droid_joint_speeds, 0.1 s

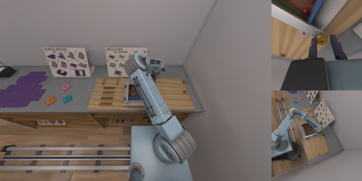R joints -34 63 -57 96 43 68 161, 610 4 92, 0 0 -100, 70 71 0, 33. Torso joints 523. Base. Head 0 54. Camera 13 184 741, 59 0 -81, 0 -100 0

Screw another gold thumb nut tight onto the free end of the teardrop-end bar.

[0.01, -0.01, 0.00, 0.05, 0.02, -0.03, -0.04, 0.54, 0.000, 0.000, 0.000, 0.00, 0.00, 0.00]
